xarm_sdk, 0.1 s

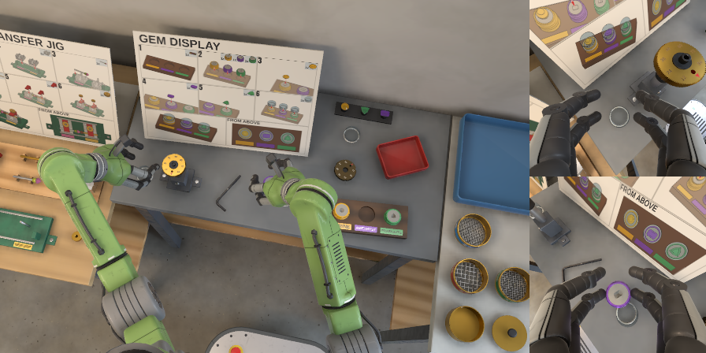R 556 106 70, 38 43 -82, 75 -66 -1, 31, tips 18 -24 146, 18 23 145, -18 27 146, -18 -26 146. L 537 410 71, 43 -36 -82, -64 -76 0, 49, tips 18 32 147, 18 -32 147, -18 -32 147, -18 32 147. Base. Camera 176 40 1301, 30 6 -95, 20 -98 0
right.set_servo_cartesian([555.5, 106.2, 70.4, -179.6, -34.9, 48.2])
right.set_gripper_position(212)
right.move_thumb(18.3, -24.1, 145.7)
right.move_index(18.4, 23.3, 145.4)
right.move_middle(-18.4, 26.7, 146.2)
right.move_ring(-18.4, -25.9, 146.2)
left.set_servo_cartesian([536.6, 409.7, 71.1, -180.0, -34.5, -40.1])
left.set_gripper_position(328)
left.move_thumb(18.4, 32.3, 146.8)
left.move_index(18.4, -32.3, 146.6)
left.move_middle(-18.4, -32.3, 146.6)
left.move_ring(-18.4, 32.3, 146.6)
base.move(0.0, 0.0, 0.0)

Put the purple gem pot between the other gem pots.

right.set_servo_cartesian([555.6, 78.4, 83.7, -179.6, -34.8, 38.7])
right.move_thumb(18.3, -24.6, 145.6)
right.move_index(18.4, 23.4, 145.4)
right.move_middle(-18.4, 24.4, 146.3)
right.move_ring(-18.4, -23.8, 145.4)
left.set_servo_cartesian([536.7, 409.6, 71.2, -180.0, -34.5, -40.1])
left.set_gripper_position(329)
left.move_thumb(18.4, 32.2, 146.8)
left.move_index(18.4, -32.8, 146.9)
left.move_middle(-18.4, -32.8, 146.9)
left.move_ring(-18.4, 32.7, 146.9)
